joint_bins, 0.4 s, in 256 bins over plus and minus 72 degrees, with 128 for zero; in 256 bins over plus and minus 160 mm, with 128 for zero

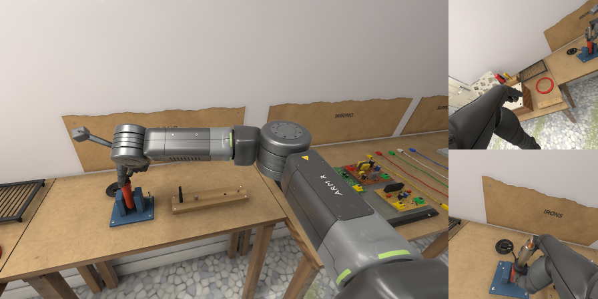R joints 99 22 -94 84 54 -71 104, 644 -44 157, 17 33 -93, 89 -46 0, 33, tips 14 22 124, 24 70 125, 6 71 125, -10 42 56, -22 42 51. L joints 32 108 12 108 107 -86 21, 357 430 392, 0 0 -100, -100 0 0, 96, tips 15 12 123, 21 -106 124, 4 -106 125, -13 -107 122, -28 -104 102. Torso joints 231. Base. Head -31 28. Camera 122 -45 559, 71 -45 -54, -51 -86 5

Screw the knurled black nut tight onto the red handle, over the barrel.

122 135 135 111 174 159 33 93 129 128 129 128 129 128 129 129 128 128 127 135 128 127 131 128 127 127 128 127 128 128 255 128 128 128 128 128 128 128 128 128 128 128 128 128 128 128 130 128 128 128 128 128
